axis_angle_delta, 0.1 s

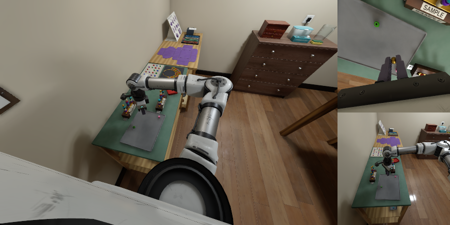R 631 286 107, 0 0 -100, 84 55 0, 13. Base. Camera 243 19 661, 60 16 -79, 25 -97 0

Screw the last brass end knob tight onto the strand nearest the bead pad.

position: 4.1 -1.7 1.6; rotation: -0.01 0.00 1.00 26.3; gripper: 1.0
base: 0.0 0.0 0.0
